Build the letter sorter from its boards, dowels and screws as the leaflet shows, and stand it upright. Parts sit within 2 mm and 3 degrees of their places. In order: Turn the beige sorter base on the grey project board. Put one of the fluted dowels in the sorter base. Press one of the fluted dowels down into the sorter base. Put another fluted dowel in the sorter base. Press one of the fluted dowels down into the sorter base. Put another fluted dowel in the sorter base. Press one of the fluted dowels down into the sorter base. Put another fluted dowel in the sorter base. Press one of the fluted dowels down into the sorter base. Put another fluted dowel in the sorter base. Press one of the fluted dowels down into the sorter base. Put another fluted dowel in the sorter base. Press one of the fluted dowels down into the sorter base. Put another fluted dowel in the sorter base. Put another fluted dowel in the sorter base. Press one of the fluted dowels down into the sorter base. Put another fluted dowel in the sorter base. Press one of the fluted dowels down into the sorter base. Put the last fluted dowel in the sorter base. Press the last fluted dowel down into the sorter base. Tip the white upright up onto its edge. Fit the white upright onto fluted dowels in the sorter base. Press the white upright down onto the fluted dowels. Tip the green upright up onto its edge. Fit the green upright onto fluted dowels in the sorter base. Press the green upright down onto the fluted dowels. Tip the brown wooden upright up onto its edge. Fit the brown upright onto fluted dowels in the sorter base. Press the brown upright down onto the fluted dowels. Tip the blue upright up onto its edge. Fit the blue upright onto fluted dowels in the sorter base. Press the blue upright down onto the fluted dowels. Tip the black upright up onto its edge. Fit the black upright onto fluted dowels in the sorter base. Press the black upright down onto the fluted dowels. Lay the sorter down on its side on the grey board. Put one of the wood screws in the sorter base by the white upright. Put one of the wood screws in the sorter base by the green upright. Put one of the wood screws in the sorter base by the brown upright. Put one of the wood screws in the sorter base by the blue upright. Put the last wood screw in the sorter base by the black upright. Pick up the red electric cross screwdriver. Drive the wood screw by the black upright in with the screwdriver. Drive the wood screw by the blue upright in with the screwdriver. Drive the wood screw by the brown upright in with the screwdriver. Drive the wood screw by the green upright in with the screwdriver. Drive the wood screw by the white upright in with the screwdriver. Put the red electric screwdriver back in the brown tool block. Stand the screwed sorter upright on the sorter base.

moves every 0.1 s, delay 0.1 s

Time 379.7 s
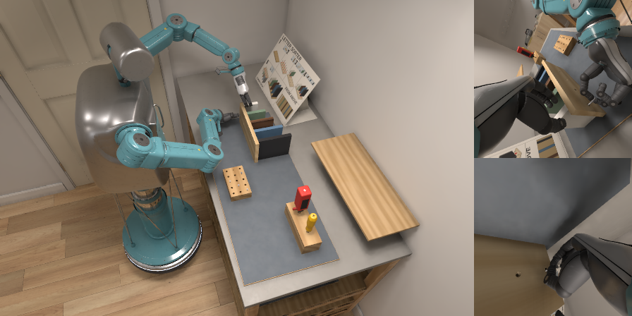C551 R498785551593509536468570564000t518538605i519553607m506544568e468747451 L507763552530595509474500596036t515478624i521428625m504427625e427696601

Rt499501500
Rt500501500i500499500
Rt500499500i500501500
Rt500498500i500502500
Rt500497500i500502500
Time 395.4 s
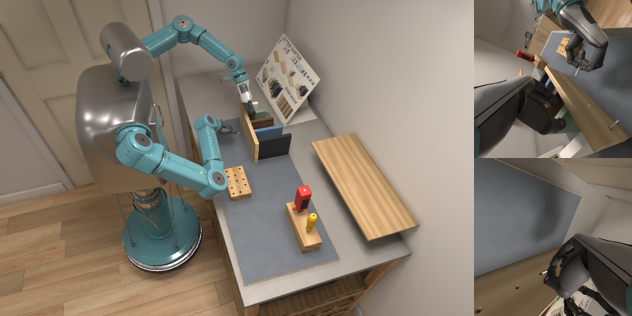C551 R494778518589543515463549579000t518537605i519552607m507544567e472749424 L511763538530595507476500597036t515478624i521428625m504427625e435694593

R496511523495490485500
R497511523496490485500
R498511522496490486500
R499509520497492487500
R504506515498495491500
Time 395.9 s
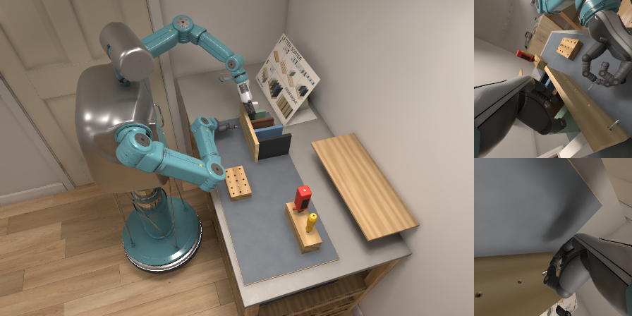C551 R493783531594519529466565568000t518537605i519552607m507544567e470751433 L511763538530595507476500597036t515478624i521428625m504427625e435694593

R507503509499497495500
R508501504
R506500502500499500500
R503500501
hold
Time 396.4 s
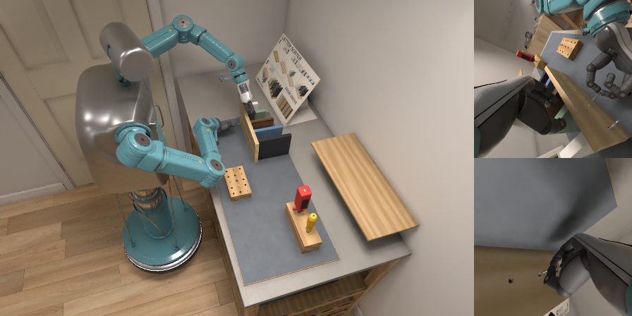C551 R496785536594511534469570565000t518537605i519552607m507544567e470750437 L511763538530595507476500597036t515478624i521428625m504427625e435694593

hold
R500500500
hold
R501500500
R502500500
R503500500
R504500501
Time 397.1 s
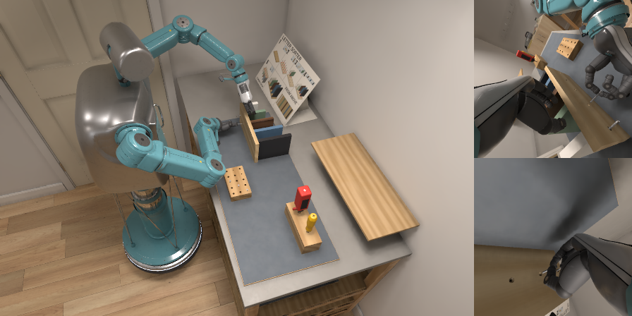C551 R497785536593511534468570565000t518537605i519552607m507544567e470750437 L511763538530595507476500597036t515478624i521428625m504427625e435694593

R505500501
R504500502
R505500501
R506500501
R507500501499500500500
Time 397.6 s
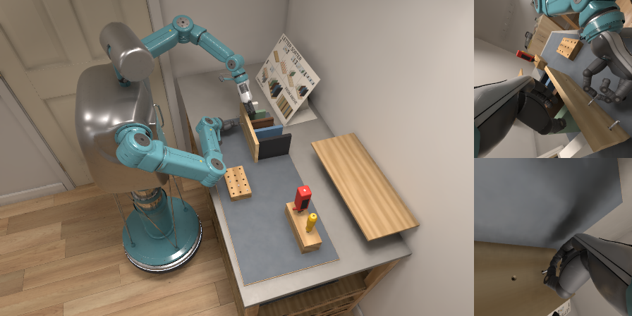C551 R499785536593511534468570565000t518537605i519552607m507544567e471749437 L511763538530595507476500597036t515478624i521428625m504427625e435694593

R505500502
R504499501
R503499500500499500500
R502499500
R502500500
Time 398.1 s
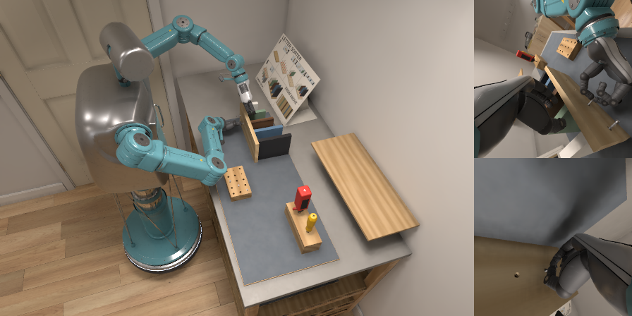C551 R501785537593511534468570564000t518537605i519552607m507544567e472748437 L511763538530595507476500597036t515478624i521428625m504427625e435694593

hold
R502501499
R502501500
hold
R501501502
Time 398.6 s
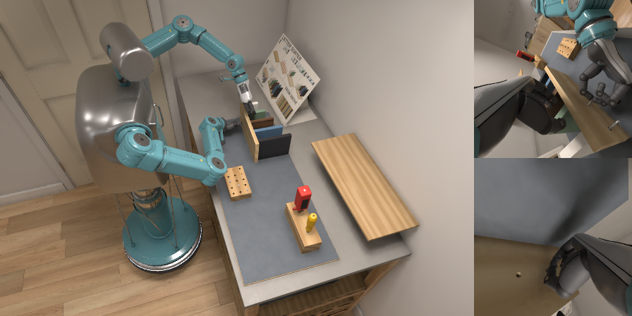C551 R502785537593511534468570564000t518537605i519552607m507544567e472748437 L511763538530595507476500597036t515478624i521428625m504427625e435694593

R500500502
R500499502
R500498501
hold
R501500500
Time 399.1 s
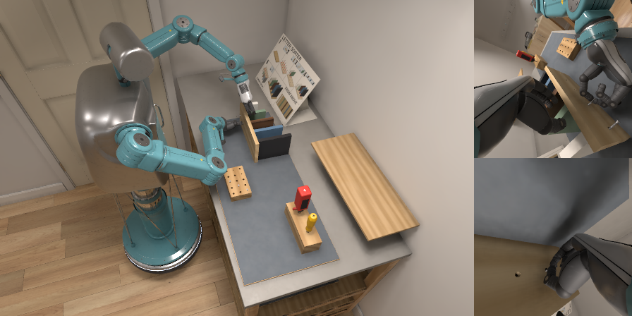C551 R502785537593511534468570564000t518537605i519552607m507544567e472748438 L511763538530595507476500597036t515478624i521428625m504427625e436694593

R501500499
hold
Ri500499500
Rt500499500i500499500
Ri500501500
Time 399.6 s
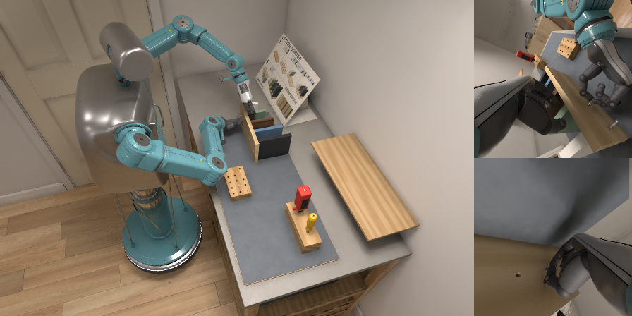C551 R502785537593511535468570564000t518538605i519553607m507544567e472748437 L511763538530595507476500597036t515478624i521428625m504427625e435694593

Rt500498500i500502499
Rt500497500i500503500
Rt500496500i499503500
Rt500494501i499509501m500500502
Rt500496501
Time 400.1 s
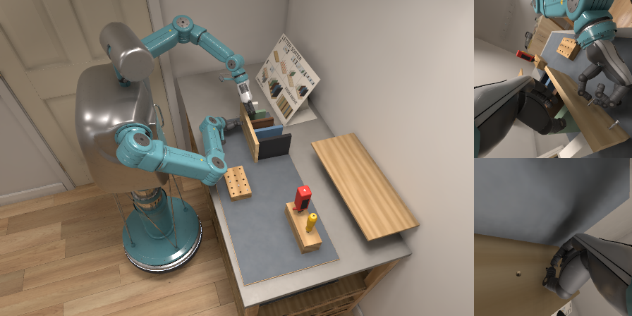C551 R503785537593511534468570564002t518534605i519556607m507544568e472748437 L511763538530595507476500597036t515478624i521428625m504427625e435694593

Rm499501503
Rm499500505
R498500500
R495500499
R490500498
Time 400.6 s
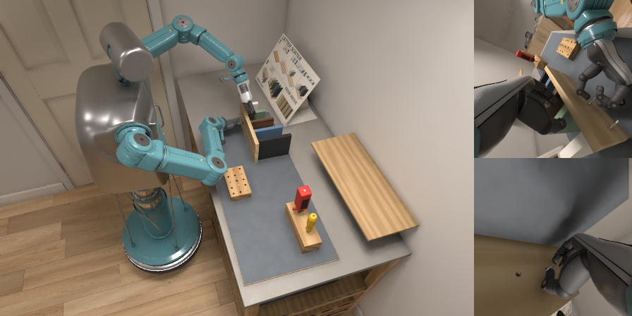C551 R502785537593511534468570564008t518530606i518564608m506544573e472748437 L511763538530595507476500597036t515478624i521428625m504427625e435694593

R486500496
R485500496e499502498
R488500497
R493500498
hold
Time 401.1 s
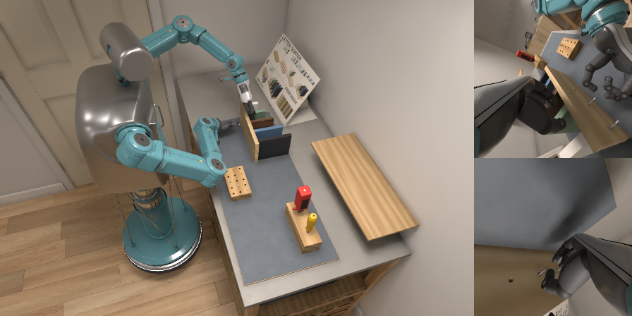C551 R496785535593511535468570564008t518530606i518564608m506544574e471749436 L511763538530595507476500597036t515478624i521428625m504427625e435694593

hold
hold
R501503502
R502506505
R502508507
R503508507
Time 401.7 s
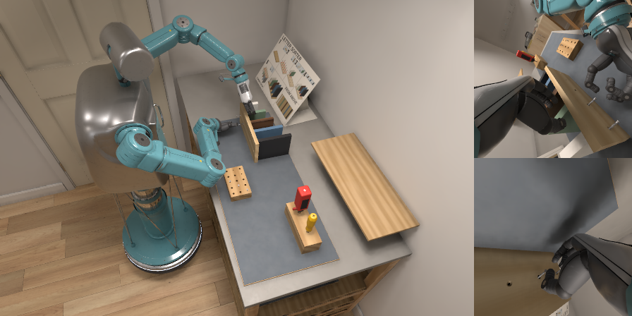C551 R496786536593511534468570564008t518530606i518564608m506544574e471750437 L511763538530595507476500597036t515478624i521428625m504427625e435694593

R504506505
R505503503
hold
R502500500
R502499500
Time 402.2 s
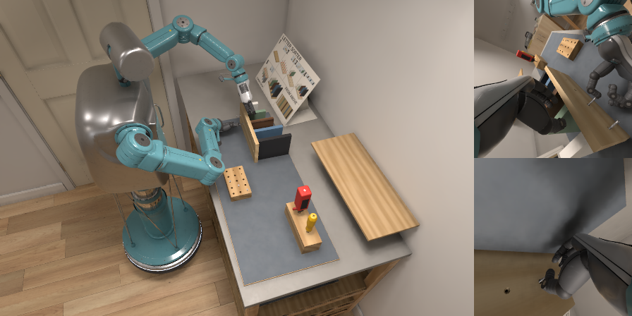C551 R498788538593511535468570564008t518530606i518564608m506544574e470750439 L511763538530595507476500597036t515478624i521428625m504427625e435694593

hold
R501498500
hold
R501498500
hold
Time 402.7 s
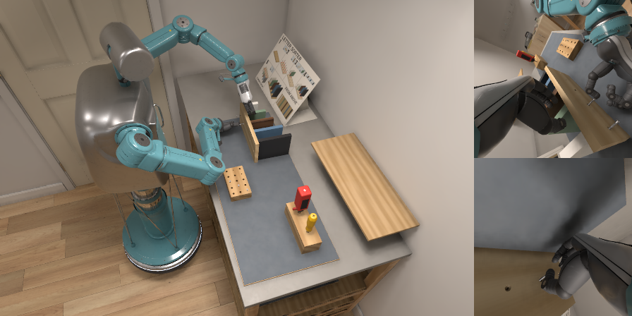C551 R498788538593511534468570564008t518530606i518564608m506544574e470750439 L511763538530595507476500597036t515478624i521428625m504427625e435694593

hold
hold
R501501500
hold
R500501501
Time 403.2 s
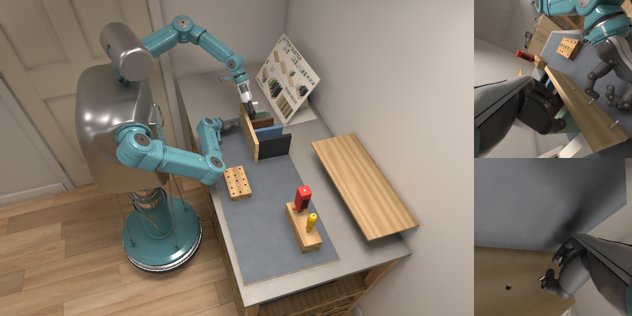C551 R499788538593511534468570564008t518530606i518564608m506544574e470750439 L511763538530595507476500597036t515478624i521428625m504427625e435694593

R500500502t500500501
R501500501
hold
hold
R501500499
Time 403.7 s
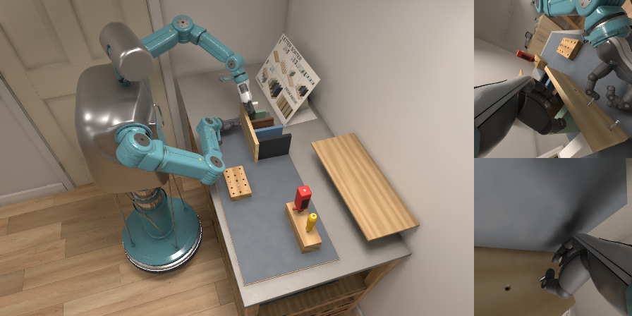C551 R499788539593511534468570564008t518531606i518564608m506544574e470750440 L511763538530595507476500597036t515478624i521428625m504427625e435694593

R499500499t500499500
R496500499
R492500498
R490500497
R491500498
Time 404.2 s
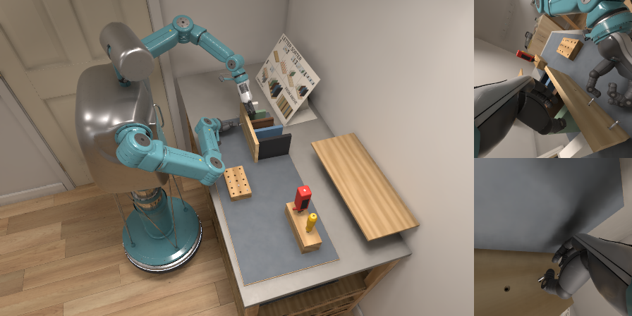C551 R497788538593511534468570564009t517530606i518564608m506544574e470750439 L511763538530595507476500597036t515478624i521428625m504427625e436694593

R493500499
hold
hold
hold
R500500496501502503500 L501496495
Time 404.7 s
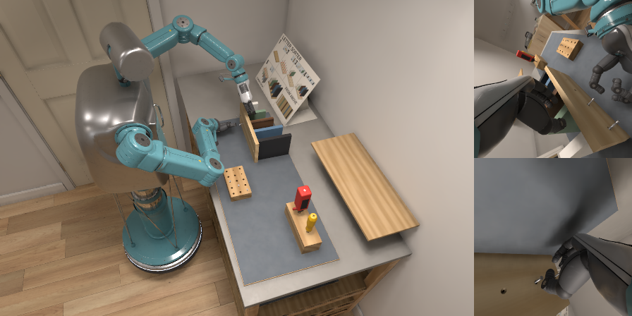C551 R494788537593511534468570564009t517530606i518564608m506544574e469751439 L511763538530595507476500597036t515478624i521428625m504427625e435694593

R499499491501503505500 L503492490
R499498483502506509500 L505491481
R499498477503508512500 L506493475
R499498473504509514500 L507499474
R499498471505510515500 L506505477e513498484
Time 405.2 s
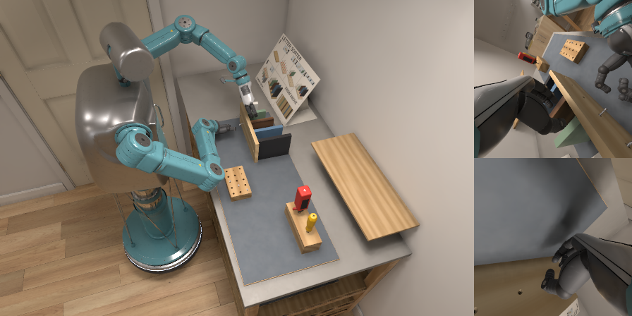C551 R494787529593524526464562569009t517530606i518564608m506544574e470752433 L513760529530595507476500597036t515478624i521428625m504427625e439692590

R499498471505510516500 L504509484e509499488
R499498471504510516500 L502507491
R499497471504510515500 L501504496
R499497472504510515500
R500498471504510515500
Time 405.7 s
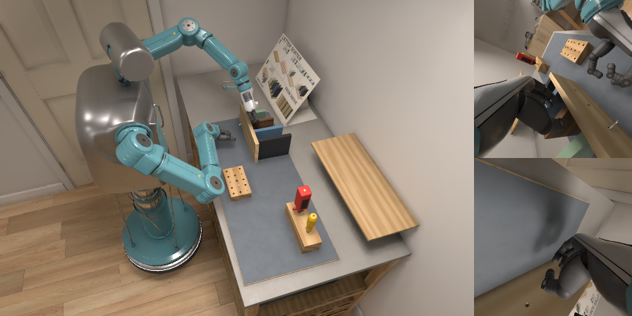C551 R492787513586549513462545581009t517530606i518564608m506544574e470753420 L515763523530595507476500597036t515478624i521428625m504427625e443692584

R500498471505510516500
R500498471505510516500e499493472
R500498471504510515500
R501498470504510515500
R501498470504510516500
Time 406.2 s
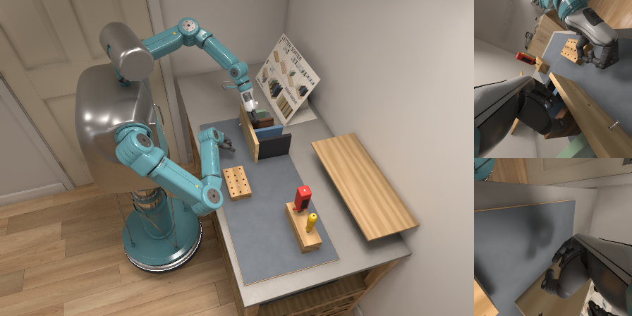C551 R492787497571570504467528590009t517530606i518564608m506544574e469750406 L515763523530595507476500597036t515478624i521428625m504427625e443692584

R501498470504510516500
R500498470504510516500
R500498470504510515500
R501498470504510515500
R501499470505510516500
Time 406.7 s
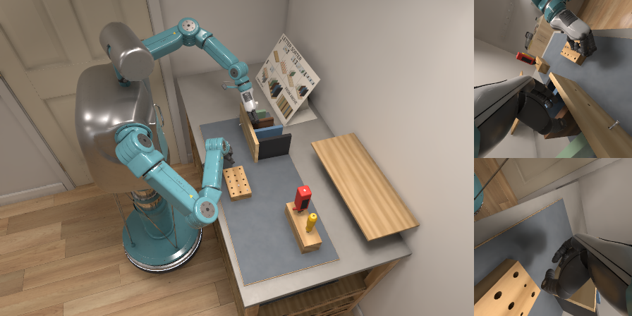C551 R491786481548588499479513597009t517530606i518564608m506544574e465746390 L515763523530595507476500597036t515478624i521428625m504427625e443692584

R501499470505510516500
R501499470504510515500
R501499470504510515500
R501500469504510516500
R502500469504509516500
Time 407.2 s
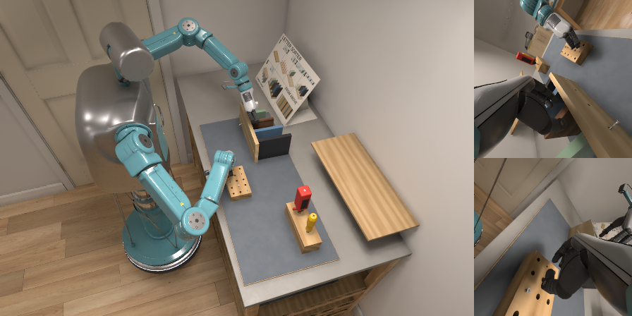C551 R490786465522598501495500600009t517530606i518564608m506544574e459738375 L515763523530595507476500597036t515478624i521428625m504427625e443692584

R501502472504508514500
R501503477503507512500
R500507485502505508500
R500510491501503504500
R500509496
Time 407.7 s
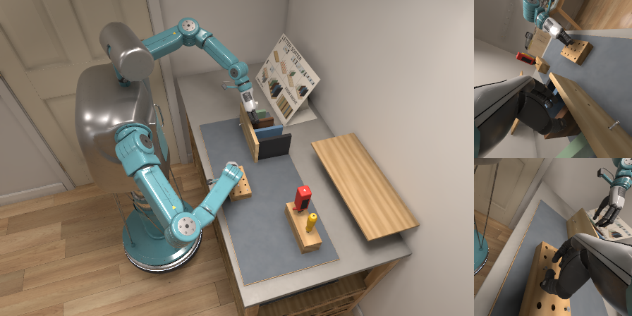C551 R490788454501600505508495600009t517530606i518564608m506544574e454731367 L515763523530595507476500597036t515478624i521428625m504427625e443692584

R500507499500501501500
hold
hold
hold
R499501502500499499500
R498502504
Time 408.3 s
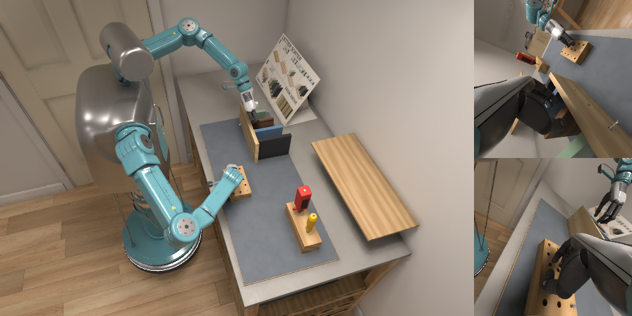C551 R490790453500600505509495599009t517530606i518564608m506544574e453732367 L515763523530595507476500597036t515478624i521428625m504427625e443692584

R498504504
R499506502
R499506500
R500505500
R500503500
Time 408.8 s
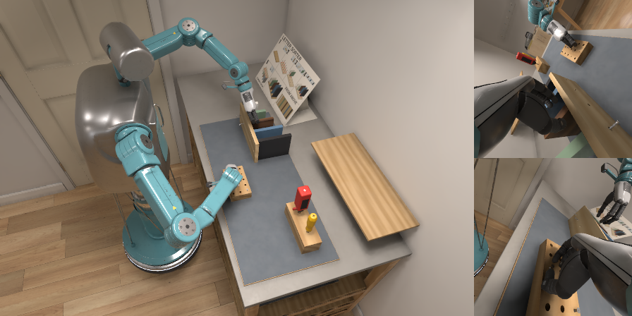C551 R489792454501600505509495599009t517530606i518564608m506544574e453733367 L515763523530595507476500597036t515478624i521428625m504427625e443692584

hold
Rt500502501i500497500
R500502500t500505501i500495500
Ri500495500
Ri500495500
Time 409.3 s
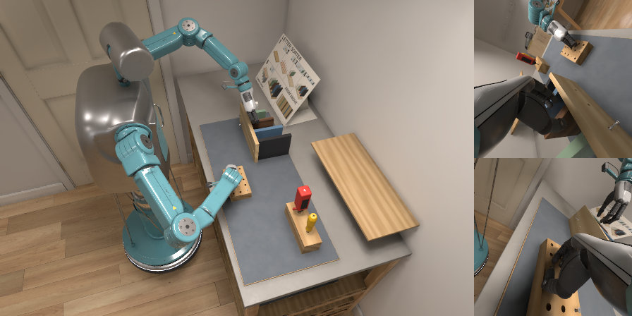C551 R489793454501600505509495599006t518532606i518561608m506544574e453733367 L515763523530595507476500597036t515478624i521428625m504427625e443692584

Ri501495500
Rt500501500i501495500
Rt500502500i501495500
Rt500499499i500499499
Rt500501498i500498498m500500498
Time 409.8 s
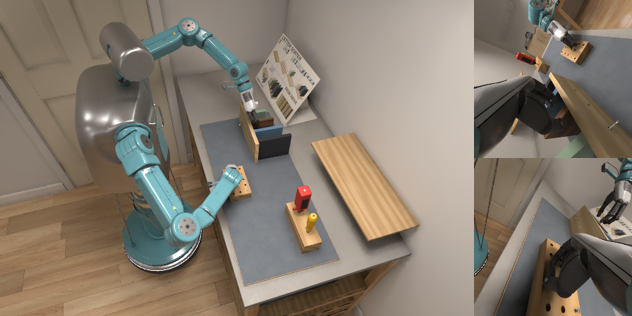C551 R489793455501600506509494599000t518535606i519555608m506544574e453733368 L515763523530595507476500597036t515478624i521428625m504427625e443692584

Ri500498498m500500497
Rt500502499i500497499m500500497
Rt501502500m500500497
Ri500497499m500500497
Rt500502500m500500497
